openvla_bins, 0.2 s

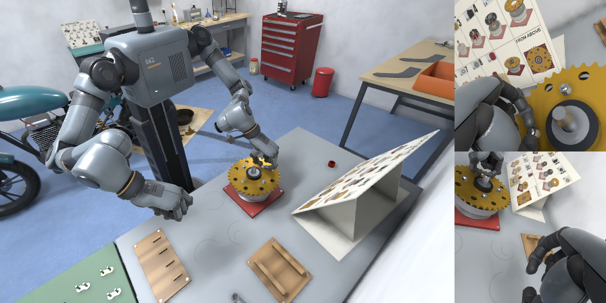R -140 162 556, 6 75 66, 100 -5 -3, 7, tips 17 30 108, 25 63 109, 6 44 74, -13 40 67. L 140 58 786, 6 75 65, -90 -25 37, 2, tips 17 -31 107, 25 -55 108, 6 -44 73, -13 -41 65. Base. Camera 668, -6 -75 -66

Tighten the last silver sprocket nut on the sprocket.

128 128 128 128 128 128 18 128 128 128 128 128 128 128 128 128 128 128 128 128 128 128 128 129 129 0 130 121 123 128 134 122 128 128 127 128 128 127 128 128 128
